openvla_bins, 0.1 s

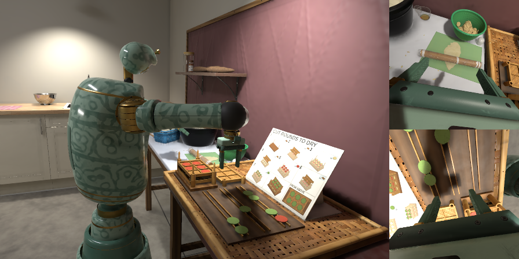R 150 153 1111, -4 98 20, -93 4 -36, 66. L -71 12 1626, 68 58 44, 40 21 -89, 110. Base. Camera 563, 3 -98 -21

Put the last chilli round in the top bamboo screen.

140 136 116 128 128 128 152 128 128 128 128 128 128 255 128 128 128
